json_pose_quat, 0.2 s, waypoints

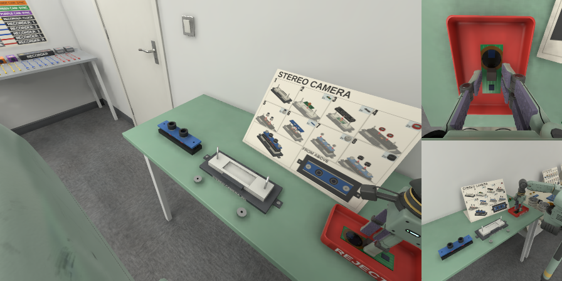R 585 -137 38, 0 0 -100, 100 -3 0, 34. Base. Camera 222 54 476, 59 49 -64, 63 -77 0
{"arm": {"position": [0.585, -0.137, 0.038], "rotation": [0.001, 0.719, 0.695, 0.001], "gripper": 0.034}, "base": [0.000, 0.000, 0.000]}

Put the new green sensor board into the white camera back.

{"arm": {"position": [0.584, -0.145, 0.112], "rotation": [0.003, 0.722, 0.692, 0.000]}}
